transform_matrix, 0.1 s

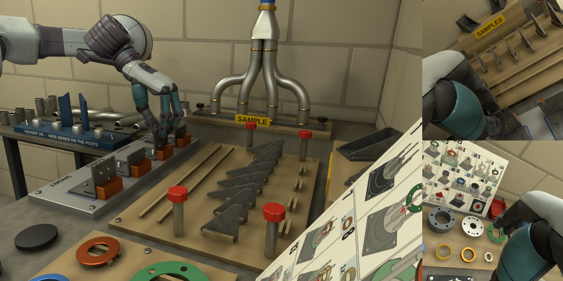R 774 -60 322, 0 0 -100, 100 -1 0, 119, tips 21 -14 152, 30 130 154, 6 130 155. L 591 446 76, 12 5 -99, -90 -42 -13, 0, tips 21 -48 153, 29 -66 155, 6 -67 154. Base. Camera 1165 31 295, -66 68 -33, 71 70 2
right matrix: 0.012 1.000 -0.001 0.774 1.000 -0.012 0.002 -0.060 0.002 -0.001 -1.000 0.322; gripper: 0.119; thumb: 0.021 -0.014 0.152; index: 0.030 0.130 0.154; middle: 0.006 0.130 0.155
left matrix: 0.424 -0.898 0.120 0.591 -0.906 -0.421 0.051 0.446 0.004 -0.130 -0.991 0.076; gripper: 0.000; thumb: 0.021 -0.048 0.153; index: 0.029 -0.066 0.155; middle: 0.006 -0.067 0.154
base: 0.000 0.000 0.000

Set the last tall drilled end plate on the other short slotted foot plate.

left matrix: 0.424 -0.898 0.115 0.593 -0.905 -0.413 0.104 0.443 -0.046 -0.148 -0.988 0.072; gripper: 0.001; thumb: 0.024 -0.071 0.143; index: 0.029 -0.051 0.148; middle: 0.007 -0.061 0.150
